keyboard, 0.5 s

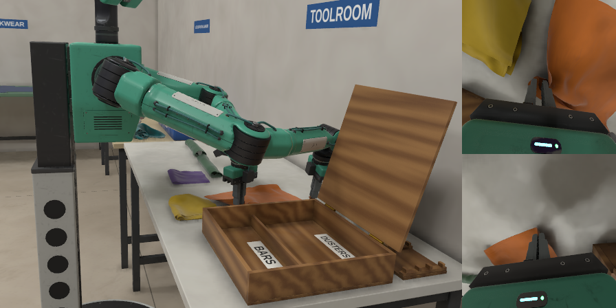R 298 480 1414, -10 98 19, 24 20 -95, 2. L 44 490 1344, -1 100 6, 72 -3 69, 11. Base. Camera 1378, 1 24 97, 100 -4 0

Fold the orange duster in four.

L> f9 w1
